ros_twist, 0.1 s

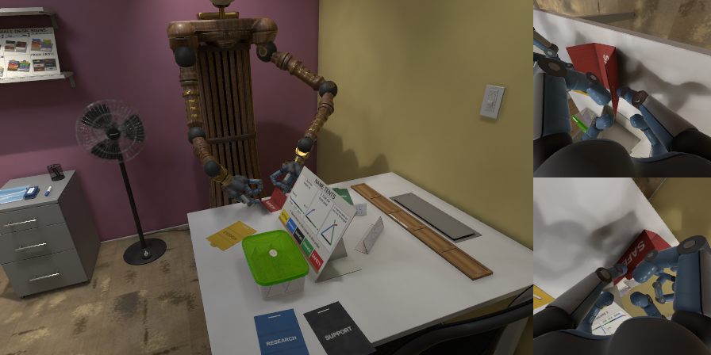R 689 -43 48, 12 69 -71, 12 70 70, 15, tips 0 -1 178, 34 0 132, 0 34 132, -34 0 132. L 670 105 46, 23 -56 -80, -72 45 -52, 15, tips 0 0 178, 35 0 132, 0 -34 132, -34 0 132. Base. Camera 2021 -381 814, -87 26 -42, 31 95 -5

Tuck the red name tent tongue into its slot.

right_twist: {linear: {x: -0.010, y: 0.079, z: 0.025}, angular: {x: -0.05, y: -0.10, z: 0.20}}
right_gripper: {position: 0.015}
right_thumb: {thumb_x: 0.000, thumb_y: 0.000, thumb_z: 0.000}
right_index: {index_x: 0.000, index_y: 0.000, index_z: 0.000}
right_middle: {middle_x: 0.000, middle_y: 0.000, middle_z: 0.000}
right_ring: {ring_x: 0.000, ring_y: 0.000, ring_z: 0.000}
left_twist: {linear: {x: 0.003, y: -0.051, z: 0.025}, angular: {x: 0.00, y: 0.00, z: 0.00}}
left_gripper: {position: 0.015}
left_thumb: {thumb_x: 0.000, thumb_y: 0.000, thumb_z: 0.000}
left_index: {index_x: 0.000, index_y: 0.000, index_z: 0.000}
left_middle: {middle_x: 0.000, middle_y: 0.000, middle_z: 0.000}
left_ring: {ring_x: 0.000, ring_y: 0.000, ring_z: 0.000}
cmd_vel: {linear: {x: 0.000, y: 0.000}, angular: {z: 0.00}}
